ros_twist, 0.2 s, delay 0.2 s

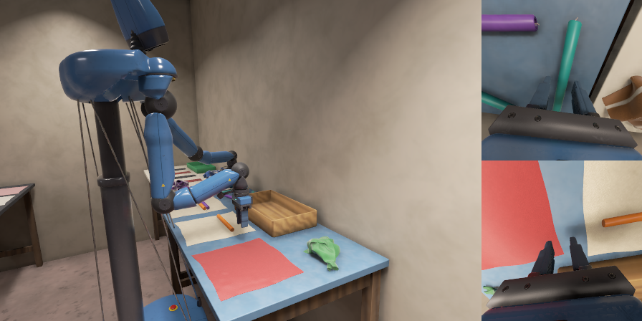R 368 -240 85, 0 0 -100, -4 100 0, 32. L 584 468 35, 0 0 -100, -7 100 0, 42. Base. Camera -22 -1254 541, 36 92 -17, 93 -37 -4

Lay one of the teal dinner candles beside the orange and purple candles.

right_twist: {linear: {x: 0.000, y: 0.000, z: 0.000}, angular: {x: 0.00, y: 0.00, z: 0.00}}
right_gripper: {position: 0.032}
left_twist: {linear: {x: 0.000, y: -0.002, z: -0.044}, angular: {x: 0.00, y: 0.00, z: 0.00}}
left_gripper: {position: 0.042}
cmd_vel: {linear: {x: 0.000, y: 0.000}, angular: {z: 0.00}}
